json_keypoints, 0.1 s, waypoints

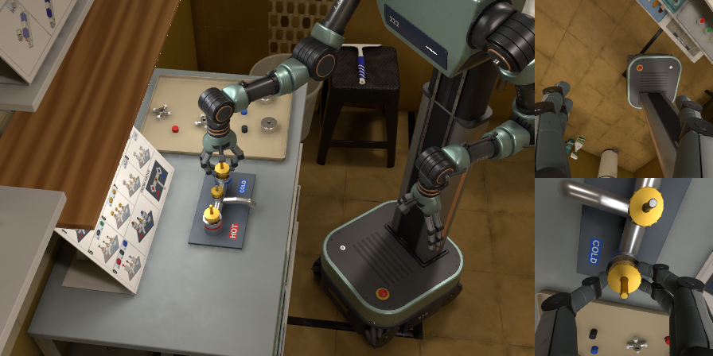R 592 -170 934, 0 0 -100, 93 -37 0, 32, tips 0 -26 145, 12 23 146, -12 23 146. L 243 249 896, -1 -2 -100, -7 -100 2, 126, tips 0 75 145, 12 -74 147, -12 -74 147. Base. Camera 1101 874 2244, -34 -55 -76, -84 54 -1
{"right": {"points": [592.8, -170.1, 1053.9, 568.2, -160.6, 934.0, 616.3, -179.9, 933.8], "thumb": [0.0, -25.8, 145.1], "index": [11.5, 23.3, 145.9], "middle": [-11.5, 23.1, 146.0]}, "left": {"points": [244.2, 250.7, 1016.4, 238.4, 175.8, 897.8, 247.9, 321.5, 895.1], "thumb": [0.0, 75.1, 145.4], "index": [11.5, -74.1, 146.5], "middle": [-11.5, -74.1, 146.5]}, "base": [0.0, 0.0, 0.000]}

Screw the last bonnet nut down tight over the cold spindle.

{"right": {"points": [593.2, -170.3, 1054.6, 583.3, -153.6, 934.7, 601.7, -186.5, 934.5], "thumb": [0.0, -4.7, 137.4], "index": [11.5, 8.3, 140.9], "middle": [-11.5, 8.0, 141.0]}, "left": {"points": [243.5, 249.5, 1016.7, 238.2, 175.3, 897.5, 247.0, 321.2, 895.9]}, "base": [0.2, 0.4, 0.000]}
